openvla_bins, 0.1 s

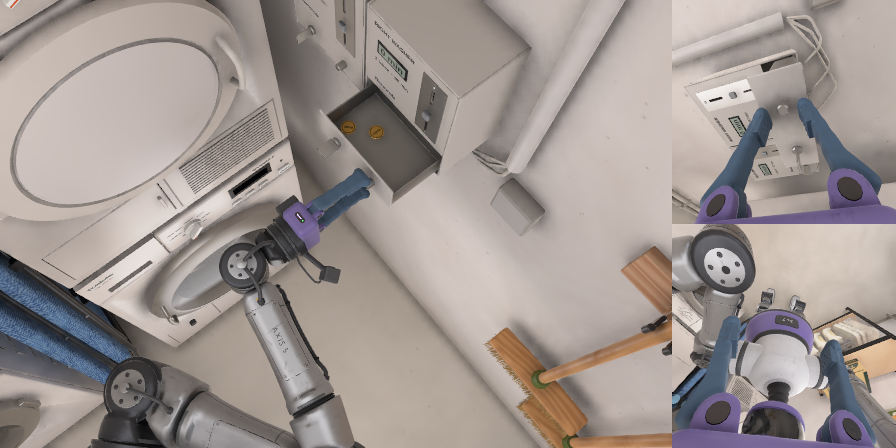R -74 411 717, 3 32 95, -12 94 -32, 100. L 33 -56 987, 79 -59 18, 3 32 95, 34. Camera 942, -3 -33 -94

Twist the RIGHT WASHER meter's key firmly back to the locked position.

128 128 128 128 128 128 255 120 120 131 128 128 128 86
